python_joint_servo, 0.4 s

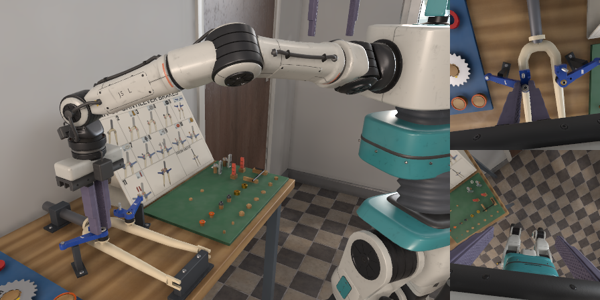R joints 150 -8 -115 61 -24 98 -120, 365 73 470, 0 0 -100, 0 -100 0, 128. L joints 57 108 -93 56 119 -68 -18, 120 790 90, 0 0 -100, 65 -76 0, 16. Torso joints 387. Base. Camera -550 754 513, 87 -32 -37, -34 -94 1
right.servo_j([2.615, -0.145, -2.000, 1.062, -0.421, 1.705, -2.098])
right.gripper.move(0.128)
left.servo_j([0.995, 1.882, -1.627, 0.975, 2.085, -1.191, -0.310])
left.gripper.move(0.016)
torso.move(0.387)
base.move(0.000, 0.000, 0.000)

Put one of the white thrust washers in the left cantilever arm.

right.servo_j([2.615, -0.147, -2.000, 1.061, -0.421, 1.705, -2.098])
left.servo_j([0.995, 1.879, -1.632, 0.975, 2.086, -1.187, -0.309])
left.gripper.move(0.027)
